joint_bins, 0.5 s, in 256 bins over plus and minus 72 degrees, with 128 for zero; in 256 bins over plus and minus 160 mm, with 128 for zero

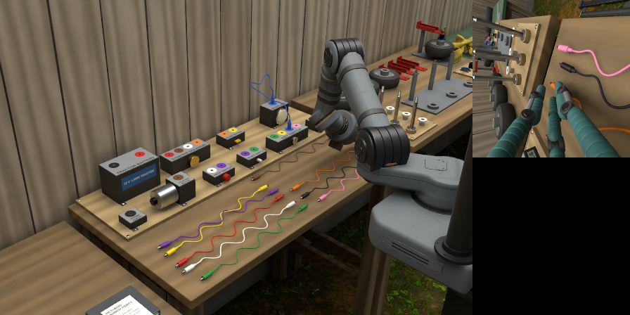R joints -28 58 55 112 -128 59 1, 499 -344 33, 2 -83 -56, -86 27 -43, 21. Torso joints 721. Base. Camera -401 1159 937, 61 -61 -50, -70 -71 1

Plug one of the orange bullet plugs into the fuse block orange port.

128 128 132 127 125 129 130 42 128 128 128 128
